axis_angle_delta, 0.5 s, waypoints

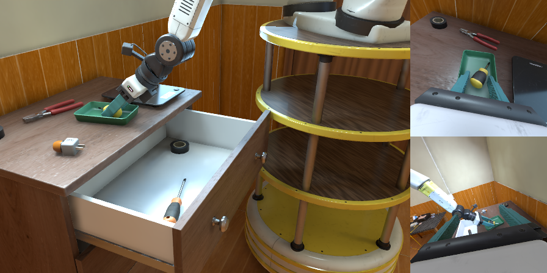R 540 -192 472, 69 70 -19, 70 -71 -6, 110. L 756 -20 192, 55 -47 -69, -65 -76 -1, 50. Camera 833 886 547, -32 -84 -44, -94 35 0

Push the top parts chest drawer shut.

right position: 0.0 0.0 0.0; rotation: -0.54 -0.83 0.13 0.1
left position: -1.0 0.8 3.6; rotation: -0.96 -0.26 0.12 0.7
